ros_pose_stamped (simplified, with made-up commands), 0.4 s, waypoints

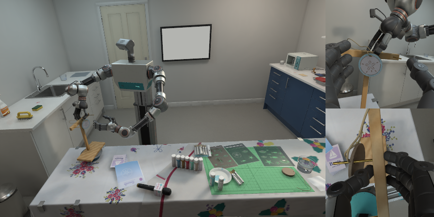R 613 -214 362, 44 4 -90, 9 -100 0, 13, tips 0 -16 144, 23 14 146, 0 15 146, -23 15 146. L 615 -34 378, -6 -95 32, -99 9 7, 89, tips 0 54 145, 23 -53 147, 0 -53 147, -23 -52 147. Base. Camera 1684 858 1081, -85 -30 -44, -31 95 -5
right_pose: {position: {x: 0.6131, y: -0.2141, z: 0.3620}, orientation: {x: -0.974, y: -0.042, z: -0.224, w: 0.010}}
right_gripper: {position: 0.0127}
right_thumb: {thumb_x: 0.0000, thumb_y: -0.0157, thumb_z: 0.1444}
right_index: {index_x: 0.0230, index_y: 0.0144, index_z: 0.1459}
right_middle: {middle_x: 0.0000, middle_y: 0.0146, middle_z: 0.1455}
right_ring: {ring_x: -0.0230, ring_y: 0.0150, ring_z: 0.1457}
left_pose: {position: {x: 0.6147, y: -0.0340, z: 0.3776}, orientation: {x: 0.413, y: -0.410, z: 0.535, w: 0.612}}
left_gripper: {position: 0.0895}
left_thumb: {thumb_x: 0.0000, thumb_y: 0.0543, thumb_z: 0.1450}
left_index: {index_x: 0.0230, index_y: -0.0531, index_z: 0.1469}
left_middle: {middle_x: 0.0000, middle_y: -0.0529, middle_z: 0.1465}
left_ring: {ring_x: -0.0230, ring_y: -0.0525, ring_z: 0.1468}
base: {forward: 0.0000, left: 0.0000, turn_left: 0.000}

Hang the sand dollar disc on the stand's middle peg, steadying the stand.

right_pose: {position: {x: 0.6132, y: -0.2110, z: 0.3627}, orientation: {x: -0.974, y: -0.042, z: -0.225, w: 0.009}}
right_gripper: {position: 0.0177}
right_thumb: {thumb_x: 0.0000, thumb_y: -0.0183, thumb_z: 0.1444}
right_index: {index_x: 0.0230, index_y: 0.0175, index_z: 0.1461}
right_middle: {middle_x: 0.0000, middle_y: 0.0180, middle_z: 0.1459}
right_ring: {ring_x: -0.0230, ring_y: 0.0182, ring_z: 0.1460}
left_pose: {position: {x: 0.6146, y: -0.0341, z: 0.3777}, orientation: {x: 0.414, y: -0.410, z: 0.535, w: 0.612}}
left_gripper: {position: 0.0896}
left_thumb: {thumb_x: 0.0000, thumb_y: 0.0549, thumb_z: 0.1449}
left_index: {index_x: 0.0230, index_y: -0.0535, index_z: 0.1469}
left_middle: {middle_x: 0.0000, middle_y: -0.0529, middle_z: 0.1468}
left_ring: {ring_x: -0.0230, ring_y: -0.0528, ring_z: 0.1468}
base: {forward: 0.0000, left: 0.0001, turn_left: 0.000}
